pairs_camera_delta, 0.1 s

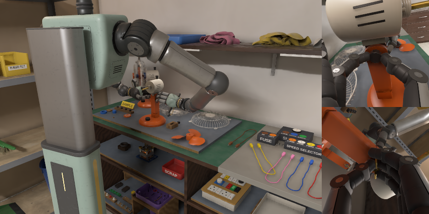R -12 -51 1491, -78 -19 60, -48 -44 -76, 0, tips 0 -8 144, 23 -1 142, 0 8 147, -23 6 147. L -64 -74 1538, 81 15 -57, -56 50 -66, 14, tips 0 17 144, 23 -87 142, 0 -15 146, -23 -87 142. Base. Camera 1369, -2 -95 -31

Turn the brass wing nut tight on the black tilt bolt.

R: position x=-2 y=-4 z=-4 rotation rx=-20.5 ry=-4.6 rz=+15.5 thumb thumb_x=+0 thumb_y=+16 thumb_z=-8 index index_x=+0 index_y=+2 index_z=+1 middle middle_x=+0 middle_y=-13 middle_z=-5 ring ring_x=+0 ring_y=-10 ring_z=-4 | L: position x=+0 y=+0 z=+0 rotation rx=+0.1 ry=-0.1 rz=-0.1 grip=-14 thumb thumb_x=+0 thumb_y=-27 thumb_z=-14 index index_x=+0 index_y=-2 index_z=-2 middle middle_x=+0 middle_y=+42 middle_z=-27 ring ring_x=+0 ring_y=-2 ring_z=-2 | base forward=+0 left=+0 turn_left=+0.0
